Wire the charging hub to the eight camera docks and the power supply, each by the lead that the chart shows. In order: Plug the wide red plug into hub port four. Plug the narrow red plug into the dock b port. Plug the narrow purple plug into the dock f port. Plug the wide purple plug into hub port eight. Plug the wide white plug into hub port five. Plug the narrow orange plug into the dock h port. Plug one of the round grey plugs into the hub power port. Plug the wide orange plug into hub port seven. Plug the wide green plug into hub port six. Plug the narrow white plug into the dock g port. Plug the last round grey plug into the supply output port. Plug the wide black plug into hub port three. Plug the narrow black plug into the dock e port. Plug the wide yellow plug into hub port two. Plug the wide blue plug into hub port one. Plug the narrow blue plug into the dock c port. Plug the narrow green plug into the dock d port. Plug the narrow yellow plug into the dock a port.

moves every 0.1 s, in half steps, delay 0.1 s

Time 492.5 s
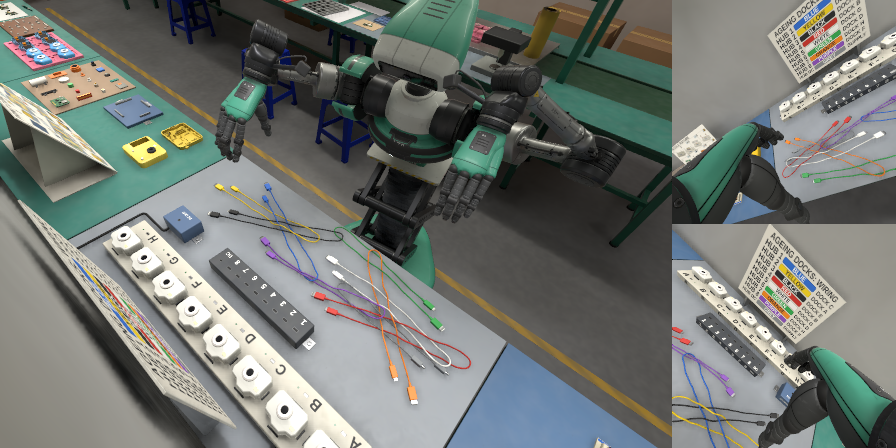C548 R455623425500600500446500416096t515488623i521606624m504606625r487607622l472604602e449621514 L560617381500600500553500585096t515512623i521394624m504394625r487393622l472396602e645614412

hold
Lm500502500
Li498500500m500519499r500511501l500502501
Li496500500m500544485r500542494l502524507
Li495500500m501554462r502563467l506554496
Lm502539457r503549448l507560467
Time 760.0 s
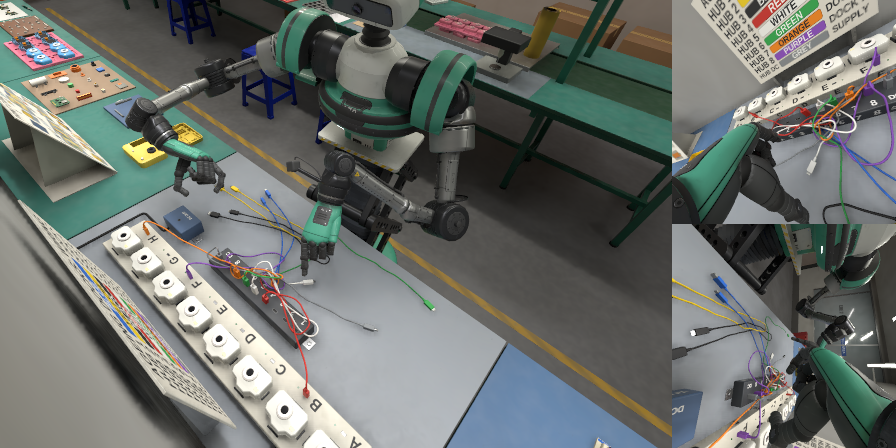C548 R422656415513575435599493512039t514510614i515583615m506544575r490540566l479539560e412633517 L494667381500600500537500593071t515512623i515395624m506457574r490460566l478461560e576663408

R498518502516552483500 L549470423500542500500
R496516501516552483500 L554484418500544500500
R496512501516552483500 L552490421500542500500
R495508503516552483500 L540494437500534500500
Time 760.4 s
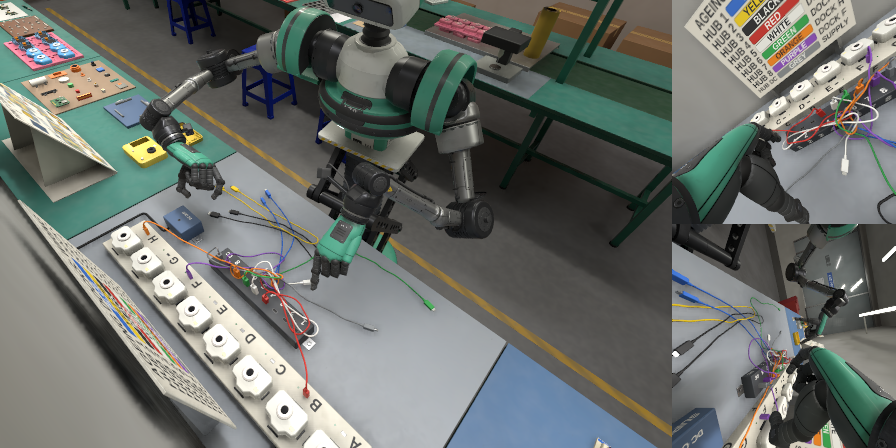C548 R421659415500581441595482475039t514510614i515583615m506544575r490540566l479539560e413630526 L503662366501600500562500579071t515512623i515395624m506457574r490460566l479461560e588657404

R495504503516554483500 L527496459500522502500
R495500503516554483500 L512498480500512502500
R498500502516552483500
R498500502514550484500
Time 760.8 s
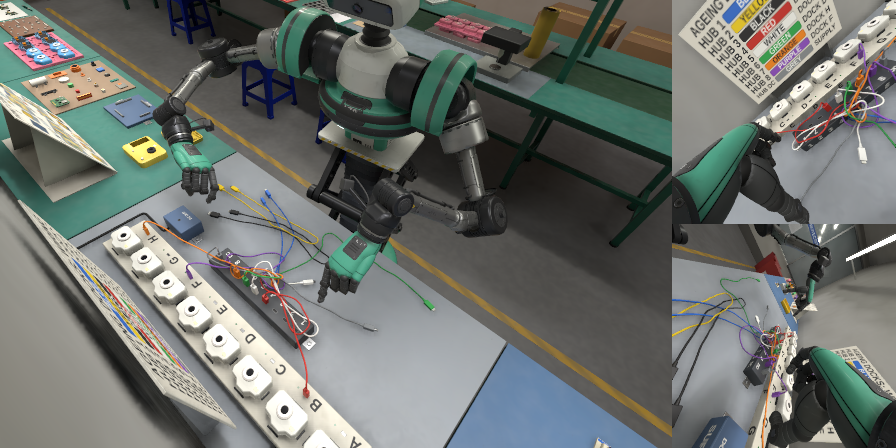C548 R420661416489588455574476437039t514510614i515583615m506544575r490540566l479539560e412623534 L508661358500600500572500569071t515512623i515395624m506457574r490460566l479461560e595653403

R496500501514550484500
R496500501515552485500
R498500502516552483500
R498500502516552483500
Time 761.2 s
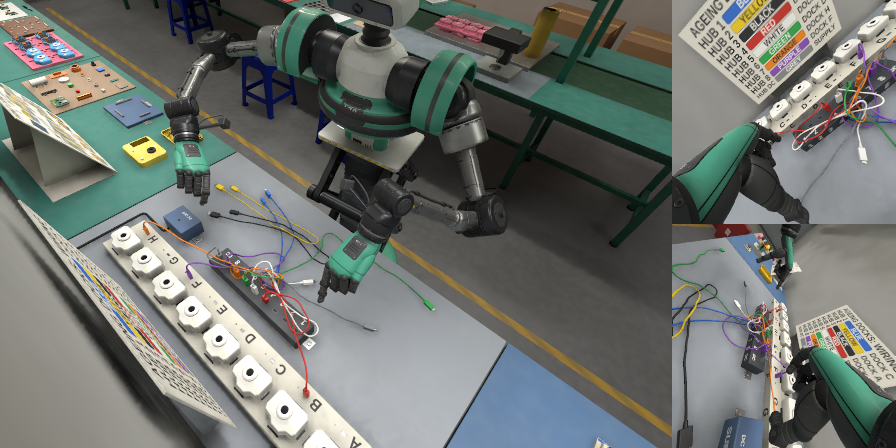C548 R419661417486593466549477416039t514510614i515583615m506544575r490540566l479539560e412620536 L508662358500600500572500569071t515512623i515395624m506457574r490460566l479461560e595653403

R496500501516554483500
R496500501516554483500
R497500503516554483500
R498498502516554483500
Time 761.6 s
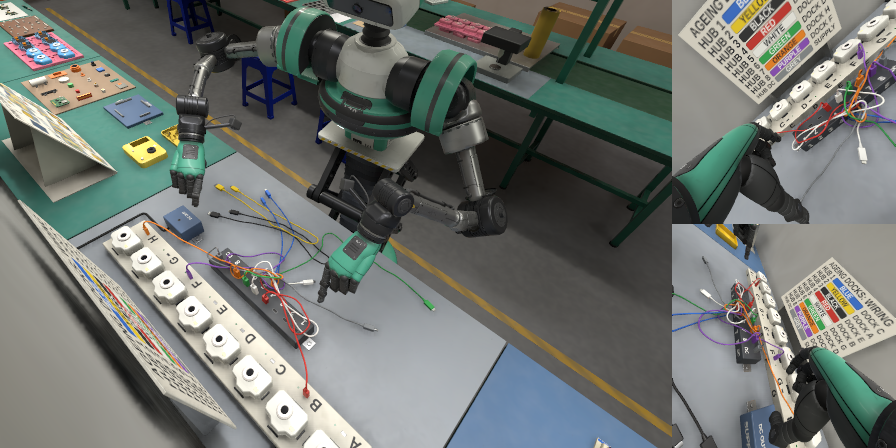C548 R418662418488598482513483402039t514510614i515583615m506544575r490540566l479539560e412621534 L508662358500600500572500569071t515512623i515395624m506457574r490460566l479461560e595654403

R496498501516554483500
R496500501515552485500
R498500502515546487500
R500500502512534490500
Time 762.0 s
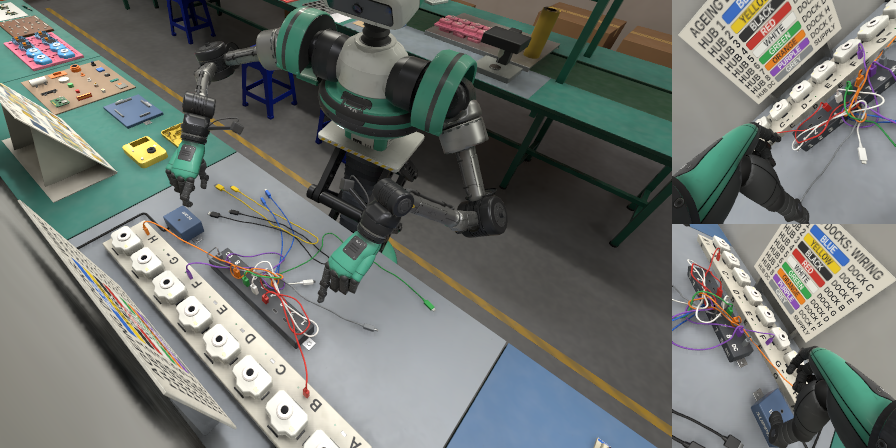C548 R418662418495600495476494403039t514510614i515583615m506544575r490540566l479539560e411625528 L508662358500600500572500569071t515512623i515395624m506457574r490460566l479461560e595654403

R500500500508522493500
L502498500
R500500500502504498500
R500500502e496492499
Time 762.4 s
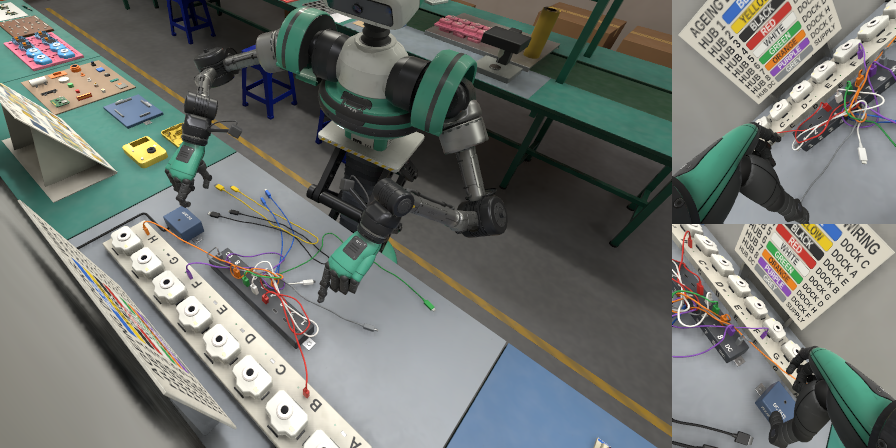C548 R418662419499600500462500407039t514510614i515583615m506544575r490540566l479539560e411628524 L508661358500600500572500569071t515512623i515395624m506457574r490460566l479461560e595653403

hold
hold
hold
B498498503
B492490511
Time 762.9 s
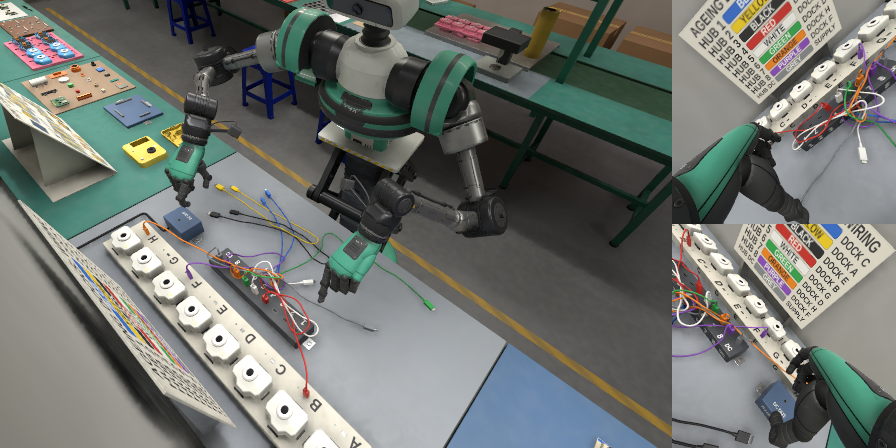C548 R418662419499600501462500407039t514510614i515583615m506544575r490540566l479539560e411627524 L508661358500600500572500569071t515512623i515395624m506457574r490460566l479461560e595654403

B485480522
B479472531
B475468535
B475468535
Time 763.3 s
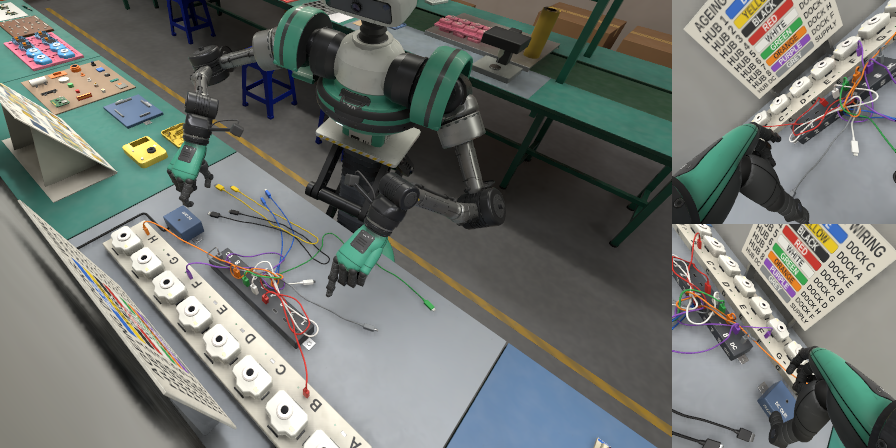C548 R419662420499600501467501406039t514510614i515583615m506544575r490540566l479539560e406627525 L513662365500600500568500573071t515512623i515395624m506457574r490460566l479461560e597654414

B479473530
B487483520
B494492509
hold
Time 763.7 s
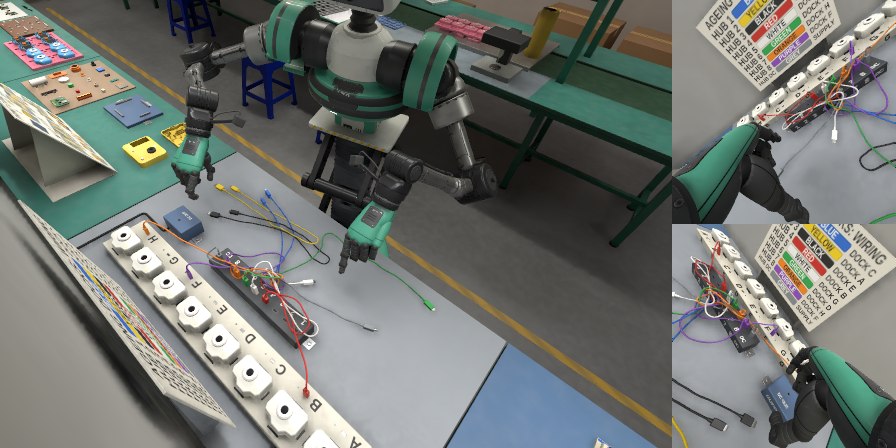C548 R420662426500600500475500403039t514510614i515583615m506544575r490540566l479539560e399627528 L518661378500600499562500578071t515512623i515395624m506457574r490460566l479461560e598654433

hold
hold
hold
hold
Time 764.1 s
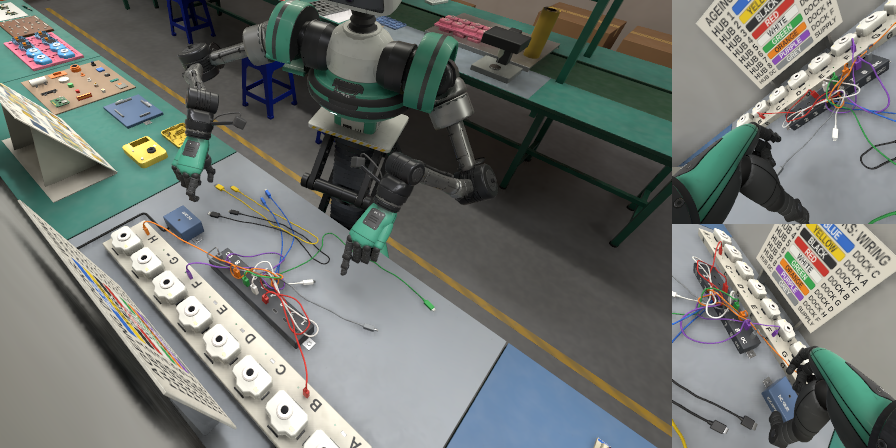C548 R420662425499600501475501403039t514510614i515583615m506544575r490540566l479539560e399627528 L518662377500600500562500579071t515512623i515395624m506457574r490460566l479461560e598654433

hold
hold
hold
hold
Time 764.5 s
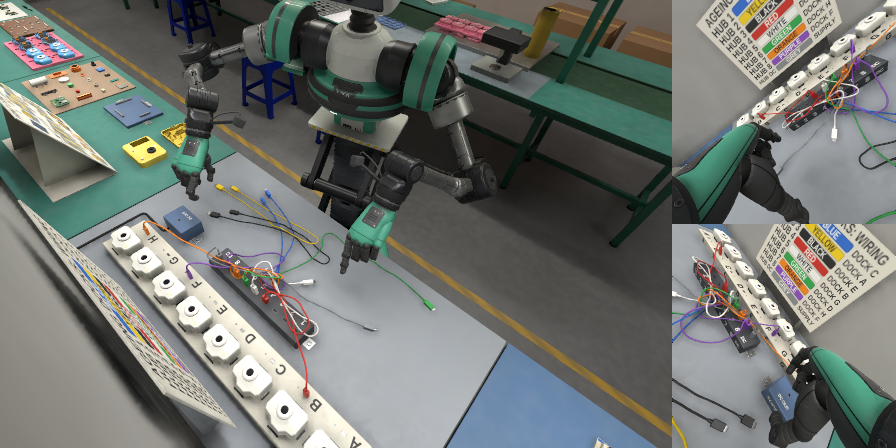C548 R420662425499600501475500403039t514510614i515583615m506544575r490540566l479539560e399627528 L518661377500600500562500579071t515512623i515395624m506457574r490460566l479461560e598654433

R502498498498494502500t500501498i500499498 L496502501500494500500t500495501i500501500
R506498493495486505500t501507493i501493493 L492504500500484500500t500489501i500506501
R511498486490472508500t502512493i502488493 L485510501500470500500t500486500i500511501
R516498481487460512500t502511495i502489496 L479516502500458500500t500488496i500514497
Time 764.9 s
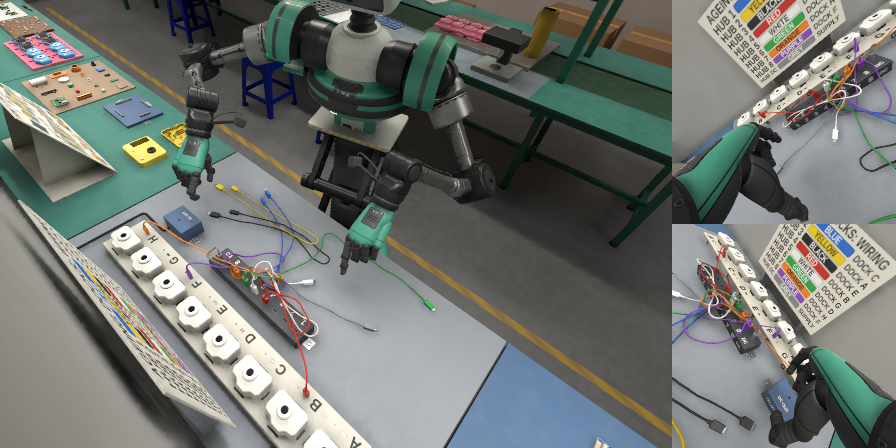C548 R421662424497600498481498402031t515515609i516578610m506544575r490540566l479539560e399627529 L517662377500600500556500583060t515503624i515400625m506457574r490460566l479461560e596655433

R519496477485452515500t502510498i501494499 L475520503500448500500t500489490i500514491
R520494476482448517500t501501500i501495500 L471520502500444500500t501488484i501513484
R521494476480444516500t500499500i500497500 L469520502498442500500t501490487i501511487
R521496476480444516500t500499500 L469522502498442500500t501489492i501510493
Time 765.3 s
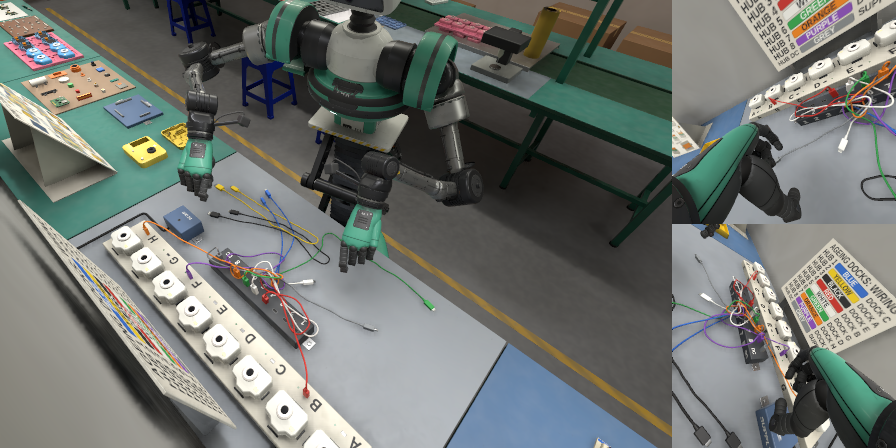C548 R424661419489598485516487402017t517524607i517568608m506544575r490540566l479539560e399627529 L512666378500600500524500597033t516486611i516420612m506457574r490460566l479461560e585659432

R522496474480446516500t500503500 L471522504500444500500t501490497i501510498
R522496474480446516500t500501499i500498499m500500499 L471524504500448498500t501492499i501506499
R522496474480444516500t500504498i501494498m500500497r500500498l500500498 L467534503500456498500t501493500i501505500
R521496476482444517500t500501500i500499500m501500500r500500501l501500500 L459548501500464498500t500502500i501502499r500500499
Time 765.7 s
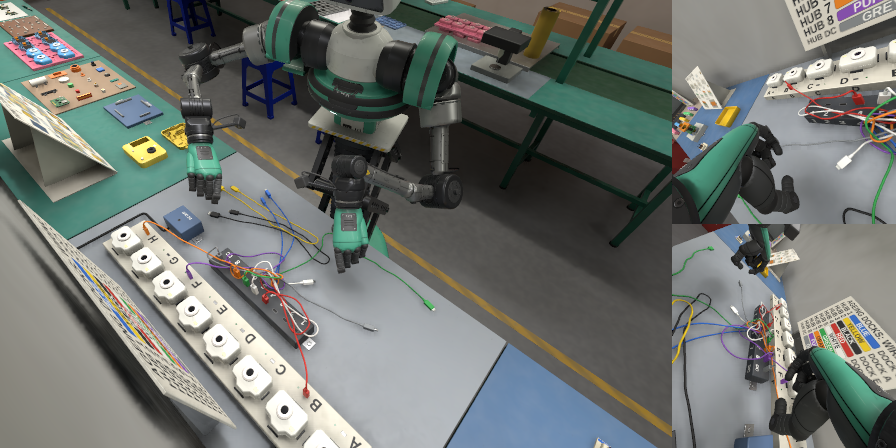C548 R429660413487594468553479418015t517525606i517567607m506544574r490540566l479539559e399628527 L506671378500600500486500599016t517475606i517431608m506457574r490460566l479461560e572661432

R521494476483446515500t500504500i500498500m500500499r500500499l500500499 L453564500500476500500t500497498i501509497m500500498r500500497l500499498
R521494476483448515500t500500501i499503501m500500502r500500501l500500501 L451570502500488500500t500501500i500502500m500499500r499500500l500499500
R521496476483448515500 L461560502t500497500m500500501r500500501
R521496476480446516500 L473540500t500496499i500504499m500499500r500500501l501500500
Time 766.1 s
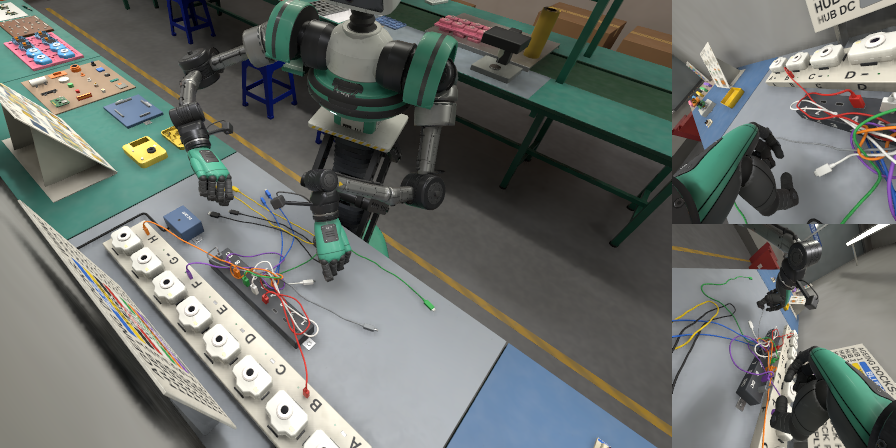C548 R433659408491589455578478441011t517528606i518565607m506544573r490540565l478539559e400630523 L498681378500600500472500596011t517473606i518437606m506457573r490460565l478461559e565663435

R521494476480444516500 L488520499t501489496i502511495m500500497r500500497l501500497
R521494476480444516500 Lt501500501i500498501m500500501r500501500l500501500
R524494474482446519500 Lt500504502m500500502r500500501
R524496474482446519500 Ll500500502
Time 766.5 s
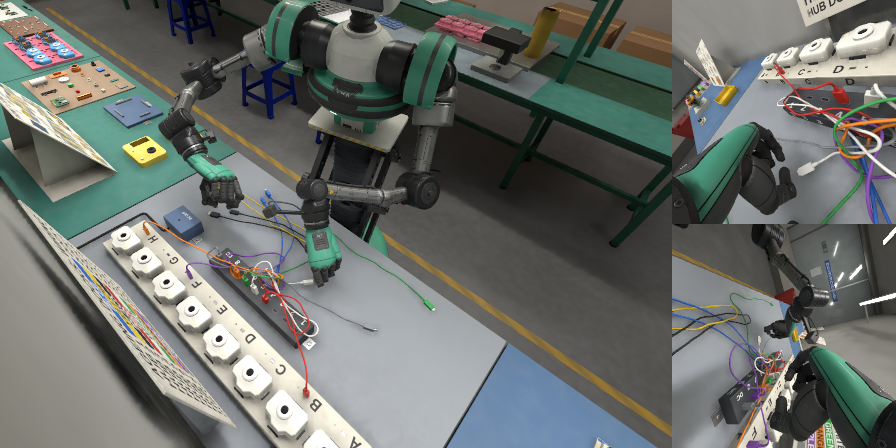C548 R438658402503581441597484482013t517527606i517567608m506544575r490540566l478539560e404635512 L494687379500600500472500596006t518468605i518439606m506457574r490460565l479461558e563664436

R521496476482448517500
R519496479485452513500
R514496484488464510500
R508498490492478509500
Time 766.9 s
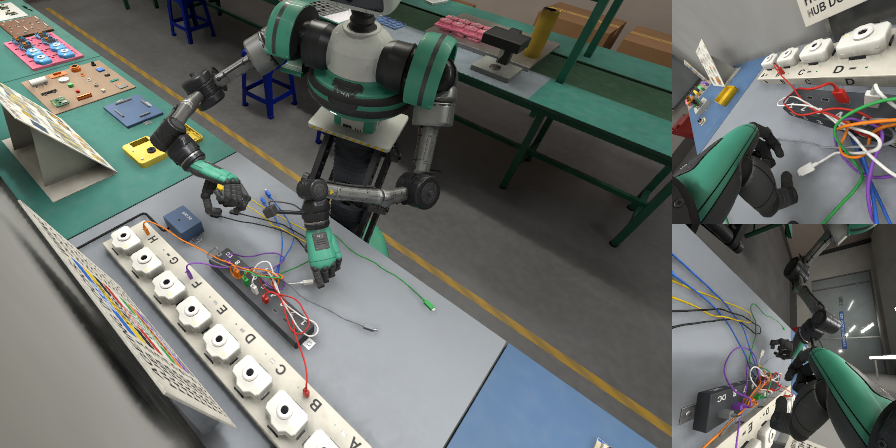C548 R442657398514575435599493514013t517527606i517567608m506544575r490540566l478539560e407637503 L494687378500600500472500596012t517472606i518434608m506456575r490460566l479461560e563664436

R505498497497490505500
hold
R500500500500500500500
hold
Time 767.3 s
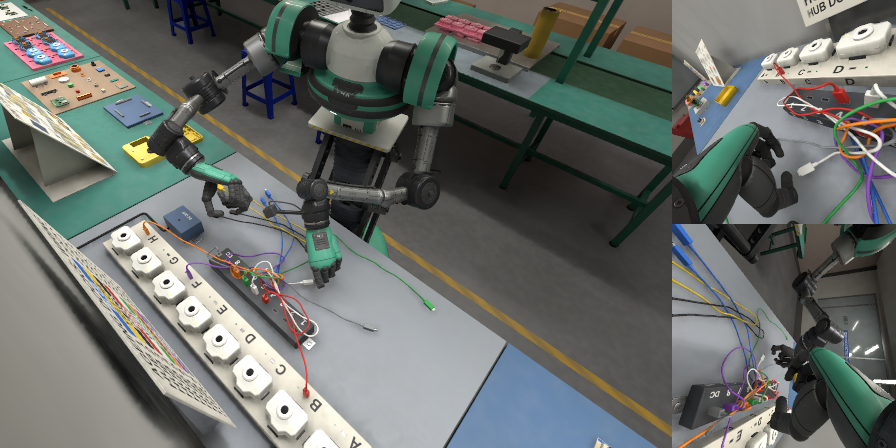C548 R443656396518573434597498525013t517527606i517567608m506544575r490540566l478539560e408636500 L494687378500600500472500596012t517472606i518434608m506456575r490460566l479461560e563664436

R500500500
L498506500500502500500
L496518501498506500500
L493532503498510500500
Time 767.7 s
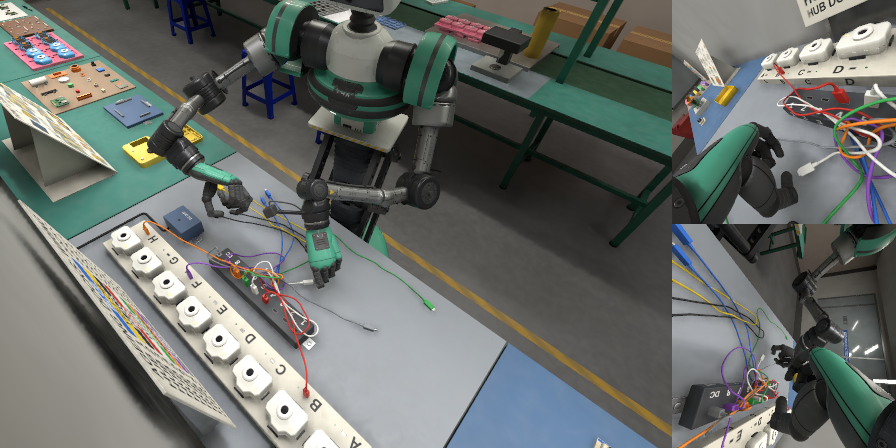C548 R443656396518573434597498524013t517527606i517567608m506544575r490540566l478539560e408636500 L494688378500600500473500596012t517472606i518434608m506456575r490460566l479461560e563664436

L491542502500510500500
L494542501500508500500
L496532501
L500522500500502500500
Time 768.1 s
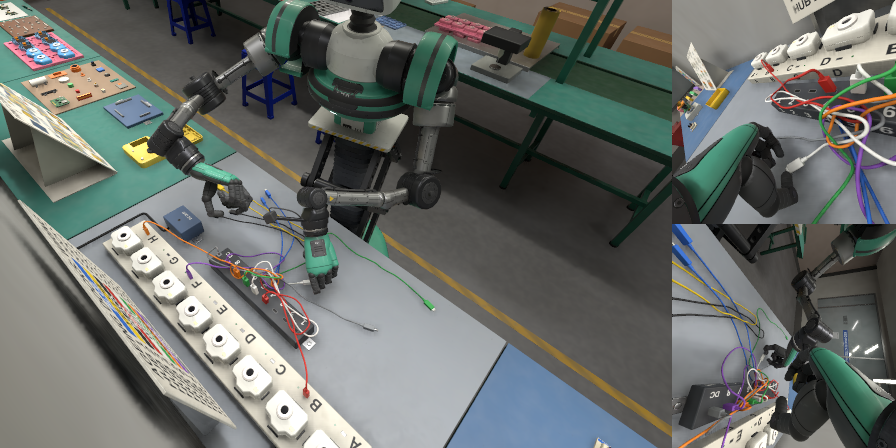C548 R443656396518573434597498524013t517527606i517567608m506544575r490540566l478539560e408636500 L493695379500600500479500598012t517472606i518434608m506456575r490460566l479461560e564665438

L500516500
L500510500
hold
hold
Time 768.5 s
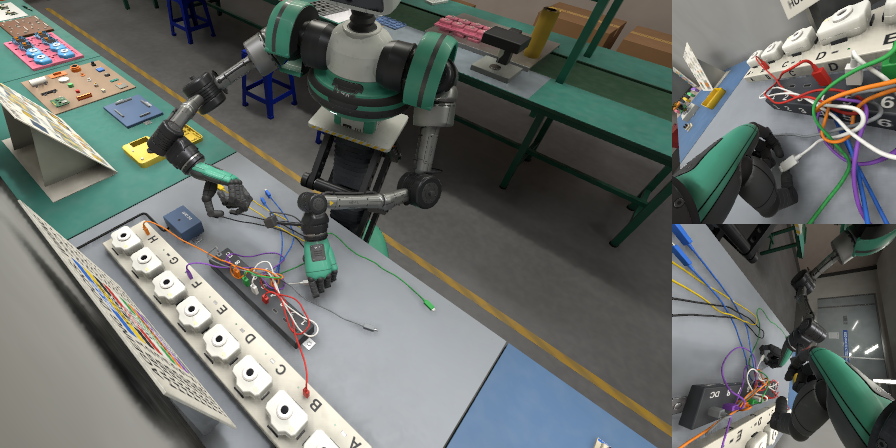C548 R443656396518573434597498524013t517527606i517567608m506544575r490540566l478539560e408636500 L492698379500600500479500598012t517472606i518435607m506456575r490460566l479461560e564665438

Li499500501
Lt500495500i500504501
hold
Li500504501
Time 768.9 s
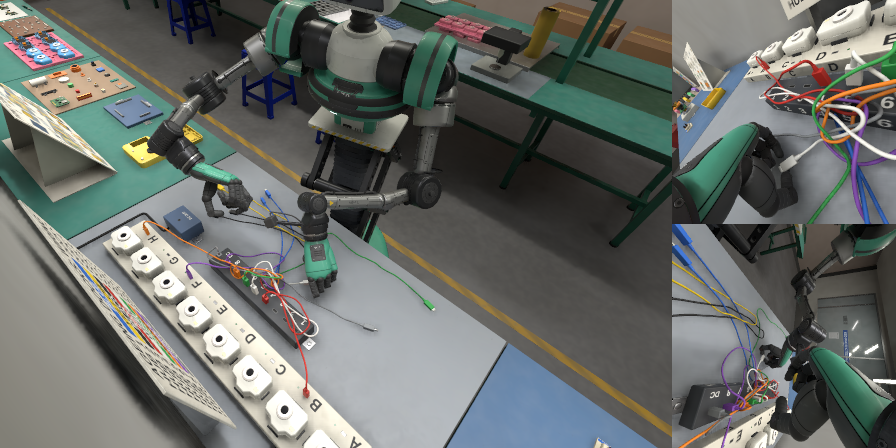C548 R443656396518573434597498524013t517527606i517567608m506544575r490540566l478539560e408636500 L492698378500600499479501598010t517471606i518435607m506456575r490460566l479461560e564666439

Lt500498500i500505500
hold
Lt500498500i500505500
Lt500501500i500500501
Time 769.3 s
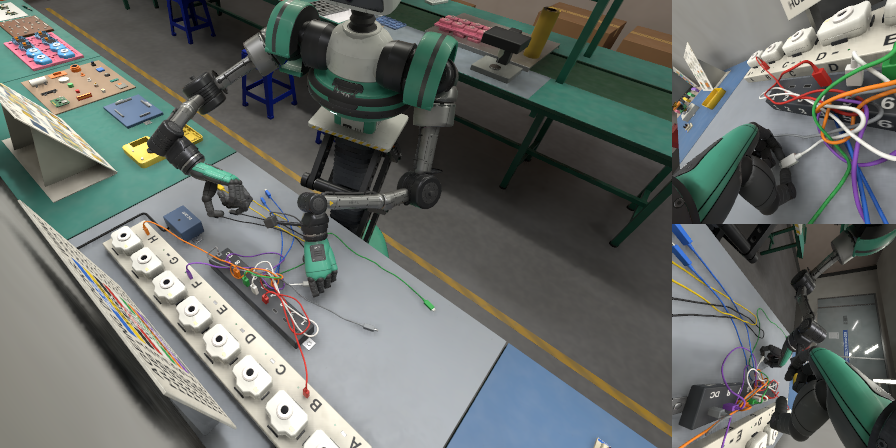C548 R443656396518573434597498524013t517527606i517567608m506544575r490540566l478539560e408636500 L492698378500600499479501598004t517467606i518440607m506456575r490460566l479461560e564665438

Lt500499499i500501499m500500499r500500499l500500499
Lt501497498i501504498m500500497r500500497l501500497
Lt501495498i501505498
Lm500500497r500500497l501499497
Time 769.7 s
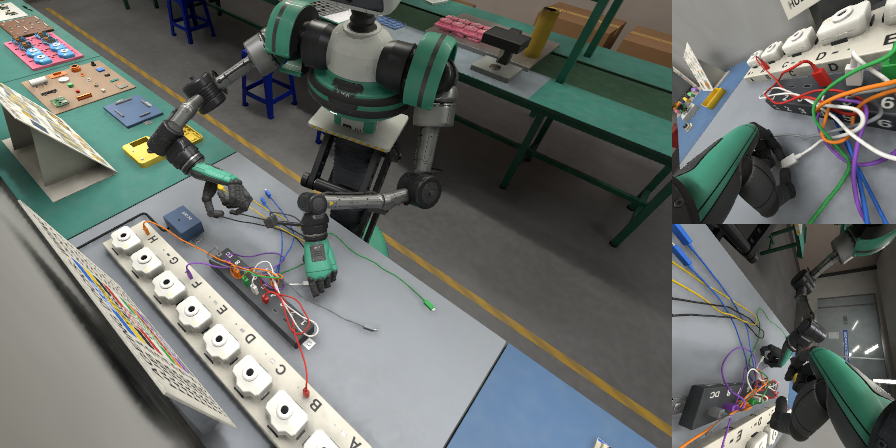C548 R443656396518573434597498524013t517527606i517567608m506544575r490540566l478539560e408636500 L492698378500600499479501598002t518466606i519441607m507456573r490460564l479461558e564666439

Lt501495498i501505498m500500497r500500497
Lt500495498m500500497r500500497l500500498
Li501506498m500500497r500500497l500500498
L500504502m500500497l500500498
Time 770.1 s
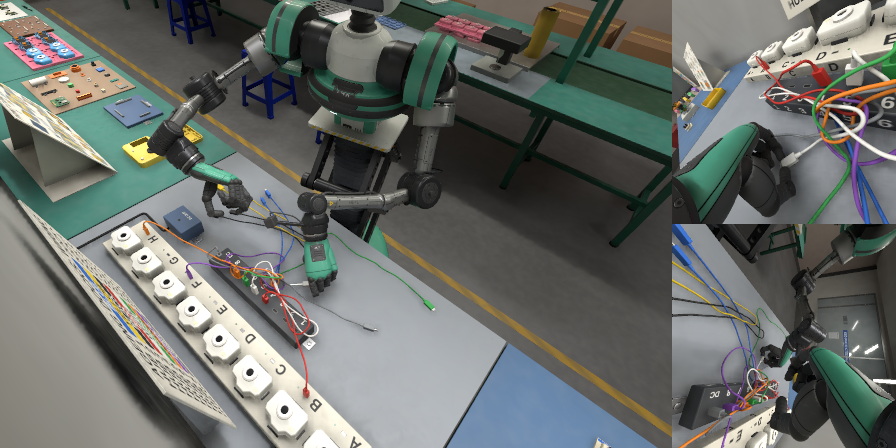C548 R443656396518573434597498524013t517527606i517567608m506544575r490540566l478539560e408636500 L492698378500600499479501598002t518465605i519441607m507456569r490460561l479460555e564666439

Lt501494497i501508497m500500497r500499497l500499498
L502500502t501488494i502513493m500500497r500499498
L505494503t502484491i503516490l500499499e509498494
Re496494501 L514486503500502500500i502516490m500499498r499499499l500499499
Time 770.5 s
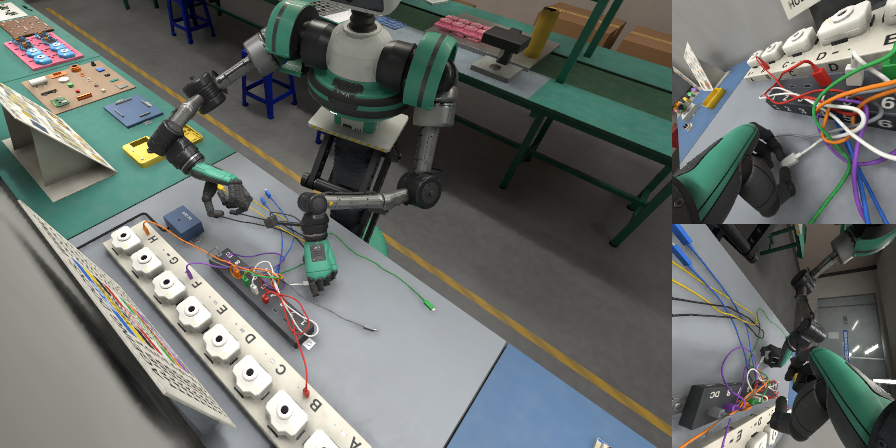C548 R443656396518573434597498524013t517527606i517567608m506544575r490540566l478539560e408636500 L493698378500600500479501598001t518465605i520442607m507456565r490459558l479459553e565666439

L524476503500504500500t502483490i501517489l500499499
L538476502500506500500m500499499r500499499
L549478502500508500500m500500499r500499499l500500499
L556482498500510500500
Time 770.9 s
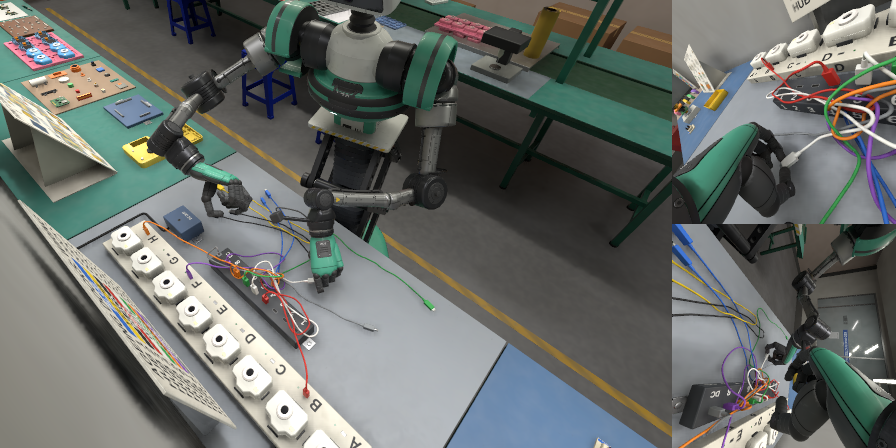C548 R443656396518573434597498524013t517527606i517567608m506544575r490540566l478539560e407636500 L497694379500600500482500598002t518465606i519442608m507455563r490458557l478458552e570665438

L558484498500512500500
L558486496500512500500
L556486498500512500500
L557488494500512500500
